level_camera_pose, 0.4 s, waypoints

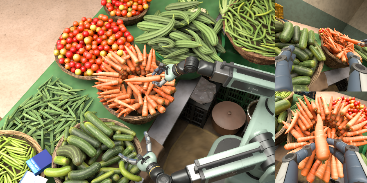R 41 1358 1003, -66 72 22, 17 -14 97, 24, tips 0 -21 145, 12 20 147, -12 20 146. L -64 1367 636, -51 27 81, 74 -34 58, 126, tips 0 75 145, 12 -74 147, -12 -74 147. Camera 1728, -3 83 56, 100 4 0
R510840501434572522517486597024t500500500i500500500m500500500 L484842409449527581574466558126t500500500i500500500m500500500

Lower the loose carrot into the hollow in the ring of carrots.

R505850513455578543544478587009t500523490i500481493m500481493
